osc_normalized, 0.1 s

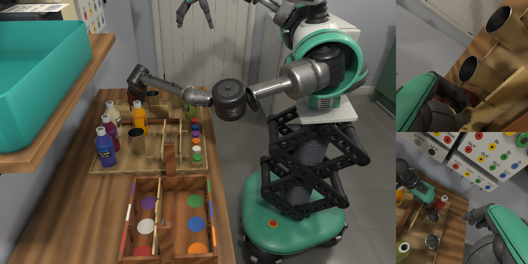R 484 -4 371, 0 0 -100, 100 0 0, 96, tips 15 -12 123, 21 106 124, 4 106 125, -13 107 122, -28 104 102. L 698 100 83, 29 -9 -95, -18 97 -14, 0, tips 15 -42 124, 24 -55 125, 7 -55 125, -9 -40 60, -21 -40 54. Base. Camera 299 1026 641, 14 -80 -58, -99 -17 0

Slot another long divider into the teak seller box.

[0.000, 0.000, 0.000, 0.000, 0.000, 0.000, -1.00, 0.000, 0.000, 0.000, 0.000, 0.000, 0.000, 0.000, 0.000, 0.000, 0.000, 0.000, 0.000, 0.000, 0.000, 0.000, -0.007, 0.010, 0.095, 0.000, 0.000, 0.000, 1.00, 0.000, 0.000, 0.000, 0.000, 0.000, 0.000, 0.000, 0.000, 0.000, 0.000, 0.000, 0.000, 0.000, 0.000, 0.000, 0.000, 0.000, 0.000]
